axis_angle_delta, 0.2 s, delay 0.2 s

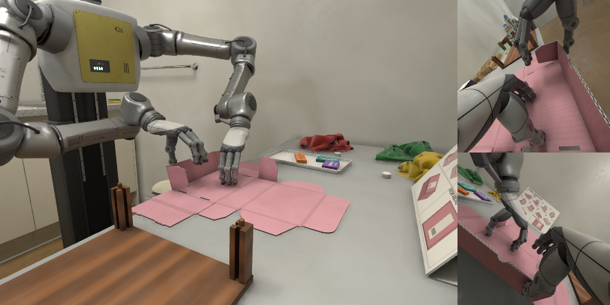R 514 -59 830, 38 1 -93, 92 6 38, 79, tips 11 5 134, 25 102 136, 6 97 135, -11 97 132. L 590 42 778, 1 0 -100, -29 96 -1, 72, tips 11 -7 134, 25 -96 135, 6 -95 135, -11 -96 131. Base. Camera 980 -608 1037, -50 83 -24, 85 52 1

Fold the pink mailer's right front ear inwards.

right position: -1.1 4.3 -1.5; rotation: -0.07 0.88 0.48 13.2; gripper: 7.6; thumb: 0.0 0.1 0.0; index: 0.0 -0.4 0.0; middle: 0.0 0.0 0.0; ring: 0.0 0.0 0.0
left position: 0.1 0.6 4.4; rotation: -0.19 0.83 -0.53 1.4; gripper: 7.8; thumb: 0.0 0.3 0.0; index: 0.1 0.0 0.0; middle: 0.1 -0.4 0.1; ring: 0.0 0.0 0.0
base: 0.0 0.0 0.0
